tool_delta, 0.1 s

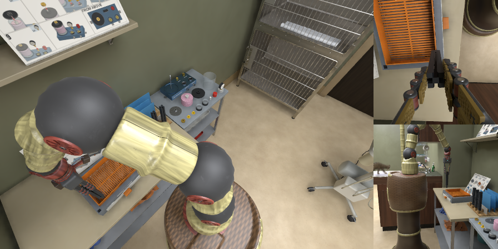R -431 776 212, -1 100 1, 77 1 -64, 25. Base. Camera 1075, 0 82 57, 100 0 0

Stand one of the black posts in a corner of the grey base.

R457514515499499498475 B500500500
